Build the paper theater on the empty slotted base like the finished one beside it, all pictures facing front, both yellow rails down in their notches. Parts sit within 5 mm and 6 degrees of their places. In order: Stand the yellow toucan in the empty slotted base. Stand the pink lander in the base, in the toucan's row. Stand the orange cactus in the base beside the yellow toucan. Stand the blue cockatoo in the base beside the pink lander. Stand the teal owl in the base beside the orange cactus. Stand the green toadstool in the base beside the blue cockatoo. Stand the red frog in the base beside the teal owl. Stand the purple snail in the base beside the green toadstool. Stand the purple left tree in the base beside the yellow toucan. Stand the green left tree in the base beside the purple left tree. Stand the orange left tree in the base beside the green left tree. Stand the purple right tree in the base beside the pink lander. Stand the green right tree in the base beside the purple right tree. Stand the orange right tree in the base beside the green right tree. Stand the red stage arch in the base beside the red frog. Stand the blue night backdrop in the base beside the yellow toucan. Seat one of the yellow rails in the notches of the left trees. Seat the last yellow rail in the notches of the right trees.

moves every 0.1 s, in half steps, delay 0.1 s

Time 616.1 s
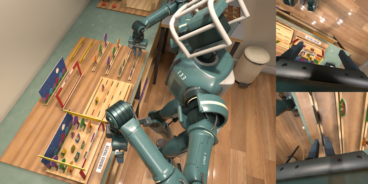C555 R506749501499600500403499525019e569679540 L492685324500600500500500400110e541660276

hold
hold
hold
hold
R500496500
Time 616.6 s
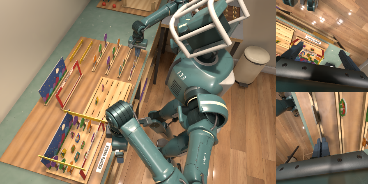C555 R506749501499600500403499525002e569679540 L492685324500600500500500400110e541660276

R499472498
R498446497
R495422489
R488412479
R482432466
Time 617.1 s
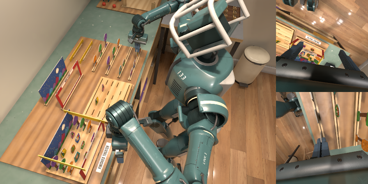C555 R505736499499600500403499525002e569679540 L492685324500600500500500400110e541660276

R473460453
R464486433e417464491
R454502415e396452481
R449510407
R449512407
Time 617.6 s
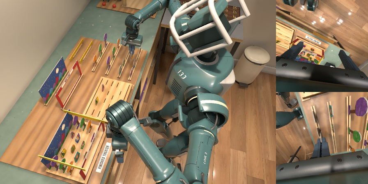C555 R496729482500600500403500525002e550671538 L492685324500600500500500400110e542659276

R449514407
R448514405e397472441
R449514404
R449512407
R449514407
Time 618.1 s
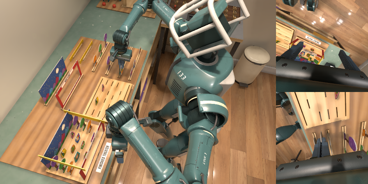C555 R482732456500600500403500525002e520663523 L492685324500600500500500400110e542660276

R449514407
R449514407498500501500
R449514407
R449514407e448508409
R452514412e457506408
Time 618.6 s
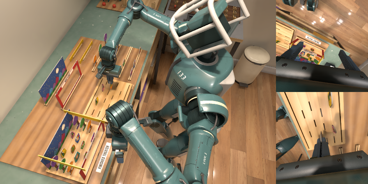C555 R468736431500600500403500526002e500664500 L492685324500600500500500400110e542660276

R462518429
R474522450
R485518474
R494512492
R497506499
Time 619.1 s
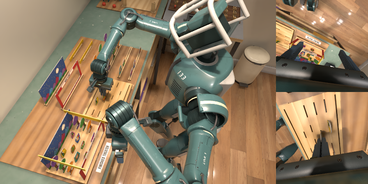C555 R460741416500600499403500526002e493667482 L492685324500600500500500400110e541660276

hold
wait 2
R501502502
R504506502
R506508501
R506510501
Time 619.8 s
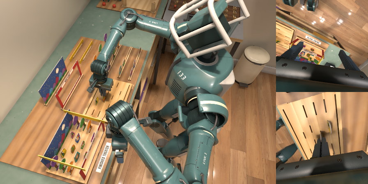C555 R461742416500600499403500526002e493668482 L492685324500600500500500400110e541660276

R503512501
R500512500
R500512500
R500512500
R500510500
